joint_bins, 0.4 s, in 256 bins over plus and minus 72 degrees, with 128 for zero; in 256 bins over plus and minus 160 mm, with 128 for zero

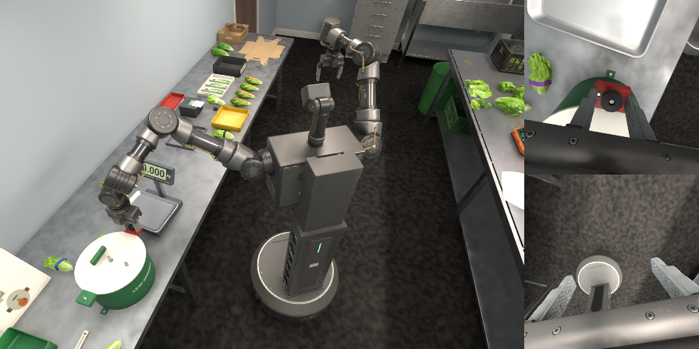R joints 144 10 -146 66 -84 63 120, 565 -285 362, 0 0 -100, 0 -100 0, 110. L joints -20 131 -123 92 58 37 -106, -20 754 171, 0 0 -100, -51 -86 0, 40. Torso joints 636. Base. Camera -753 446 1146, 66 -19 -73, -26 -97 2

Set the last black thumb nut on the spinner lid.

128 128 128 128 128 128 128 255 130 132 126 127 129 133 130 93 128 128 128 128
